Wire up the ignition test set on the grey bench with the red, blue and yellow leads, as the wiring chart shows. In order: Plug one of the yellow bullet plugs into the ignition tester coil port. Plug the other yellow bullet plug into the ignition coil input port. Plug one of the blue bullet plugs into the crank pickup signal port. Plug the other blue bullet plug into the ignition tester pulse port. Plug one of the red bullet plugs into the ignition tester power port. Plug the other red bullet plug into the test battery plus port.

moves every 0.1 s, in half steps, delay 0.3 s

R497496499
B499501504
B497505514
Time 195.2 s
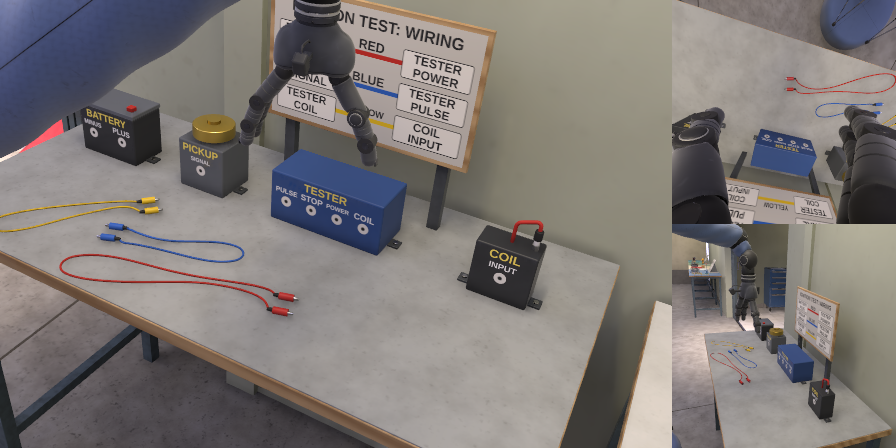C533 R499616479501600500404501527152t500408677i515590678m485590678e494509370

B494510527
B491515540
B488519551
R495496498 B486522561
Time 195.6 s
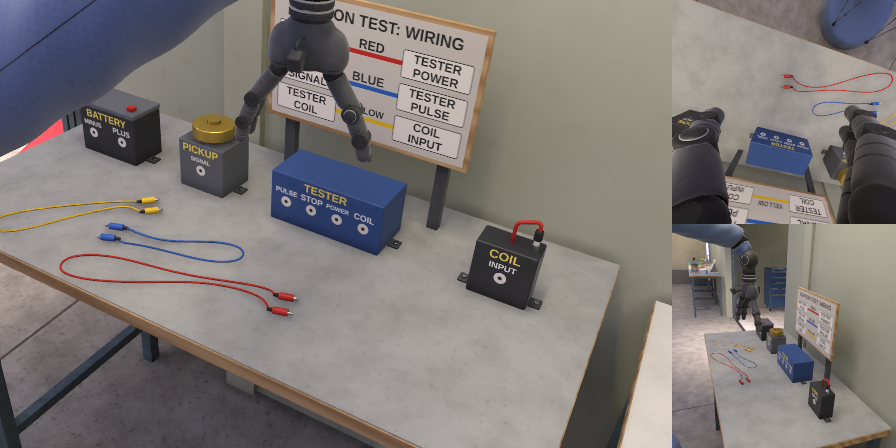C533 R493616485500600500403500523152t500408677i515590678m485590678e492509377

B484524569
B483526573
B482527575
B482526574
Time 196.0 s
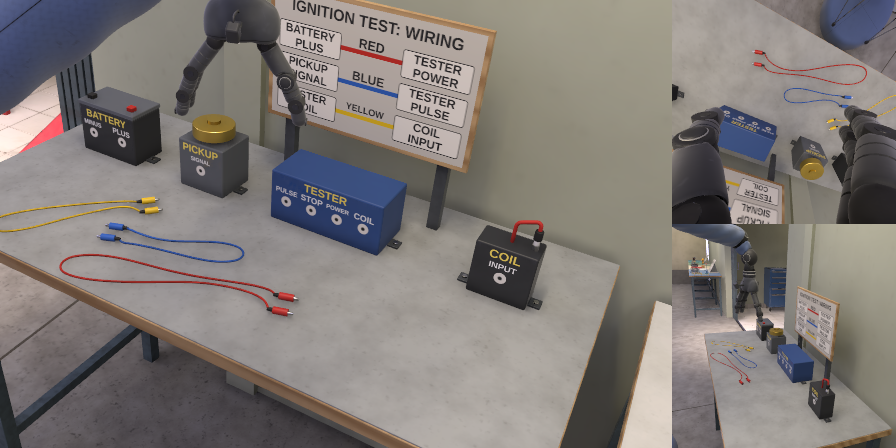C533 R462616510500600499400500506152t500408677i515590678m485590678e481509403

B483525571
B485523564
B488520555
B490516544
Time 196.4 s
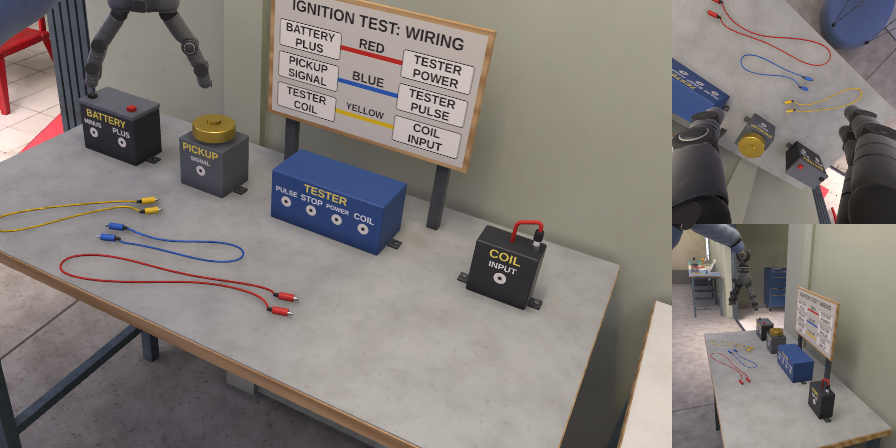C533 R420615533501600499401501484152t500408677i515590678m485590678e462509432

B493512532
B496506518
hold
hold
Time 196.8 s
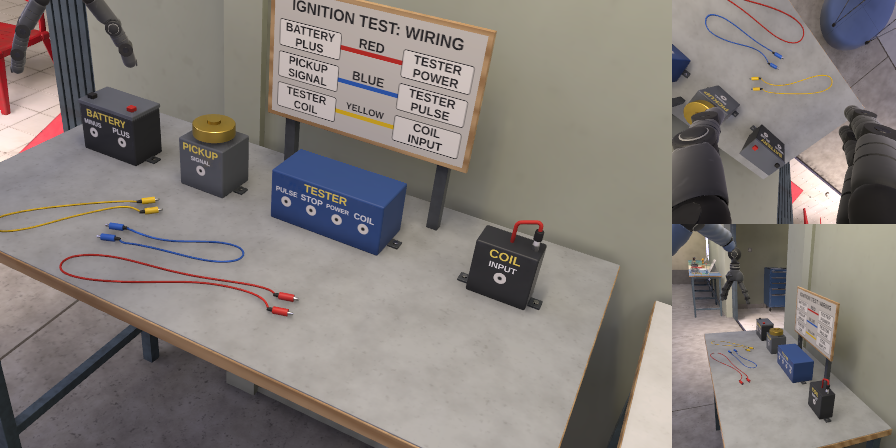C533 R393616542501600499404501471152t500408677i515590678m485590678e449509446

hold
hold
hold
hold
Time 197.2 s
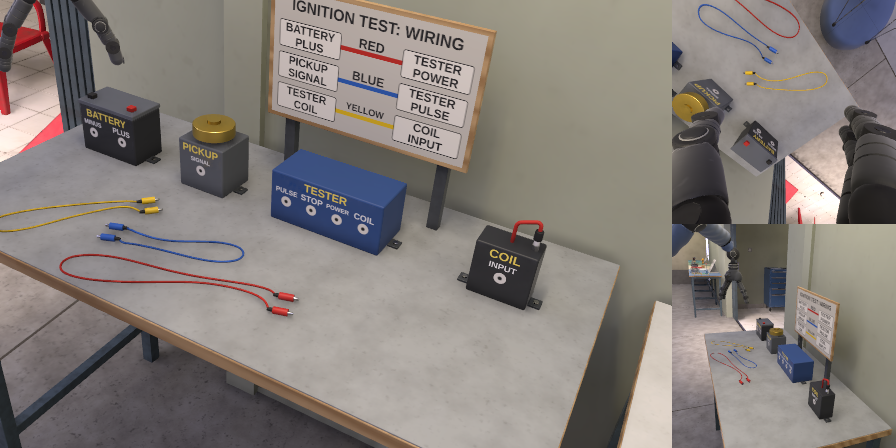C533 R390616543500600500405500469152t500408677i515590678m485590678e445509449

hold
hold
hold
hold
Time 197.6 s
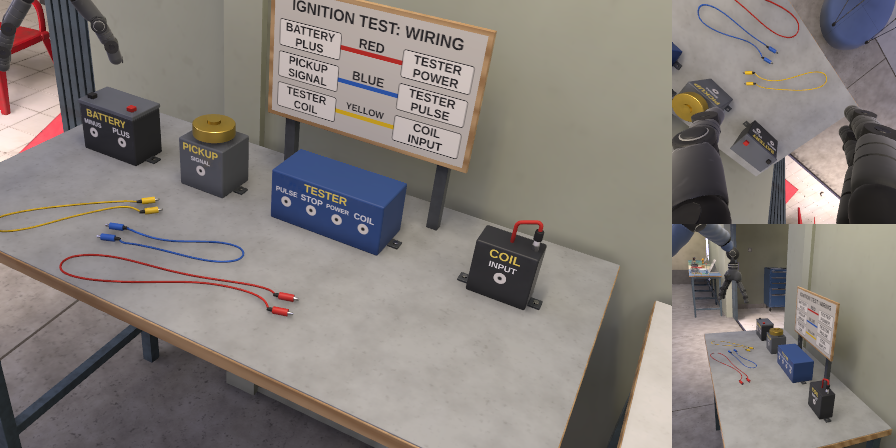C533 R389616543501600500405501469152t500408677i515590678m485590678e445509449

hold
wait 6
R507518497501512502500t500507500i500493500m500493500e504504498
R516540497501526502500t500512500i500488500m500488500e509508496
R527558497502538504500t500511500i500489500m500489500e528534499
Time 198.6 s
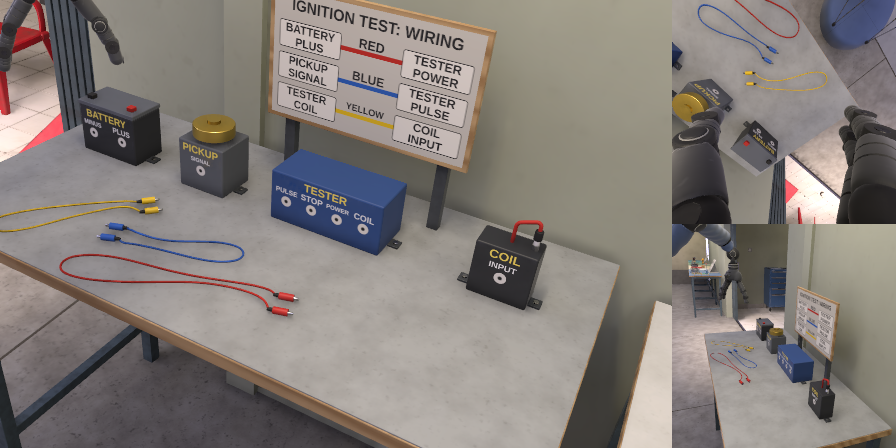C533 R390616543501600500405500469152t500408677i515590678m485590678e445509449

R531568497504544505500t500509499i500490499m500490499e548560498
R536574497504548505500t500507500i500489500m500489500e555574500
R535574495503548503500t500506500i500489500m500489500
R531574497505546502500t500506500i500488500m500488500
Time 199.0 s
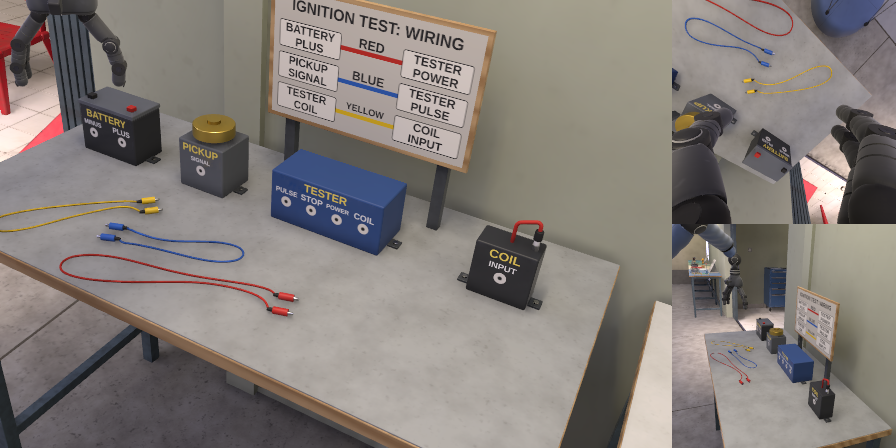C533 R395628543498600501400498495132t500421677i515576678m485576678e450515448

R530574498505546502500t500507500i500489500m500489500
R531574495505548502500t500507500i500489500m500489500
R533574496504548500500t500508500i500488500m500488500
R533574496504548500500t500509500i500488500m500488500
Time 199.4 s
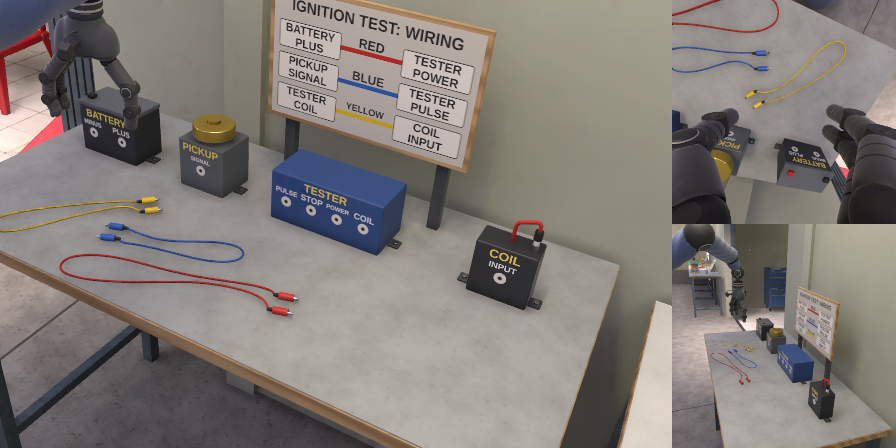C533 R402645543496600505405495530110t500430677i515562678m485562678e461531448

R531572497504546500500t500509499i500488495m500488495
R531570497506544499500t500509499i500488489m500488489
R532564499506542499500t500509500i500487483m500487483
R527550497506536499500t500510500i500489487m500489487e511528495
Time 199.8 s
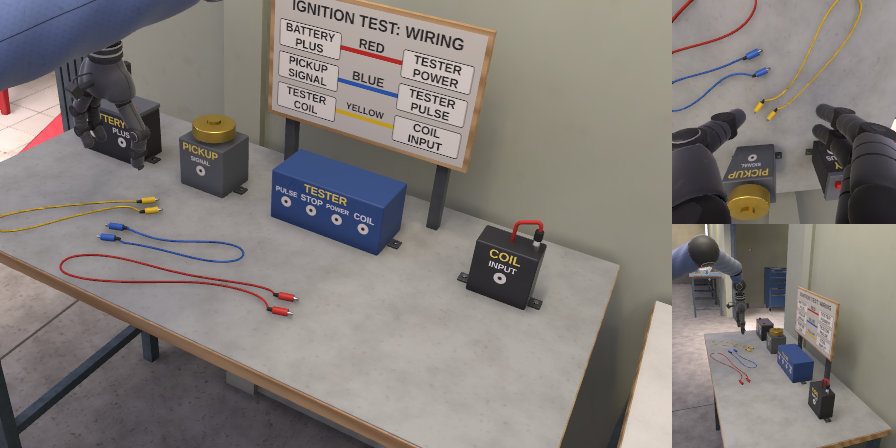C533 R409659542497600508419493559088t500439677i515549678m485549678e467542447

R523538497504528498500t500512492i500490493m500490493e506516499
R521532497504524498500t500512487i500497498m500497498
R523532498504522498500t500512484i500496499m500496499
R522526499504520498500t500511489
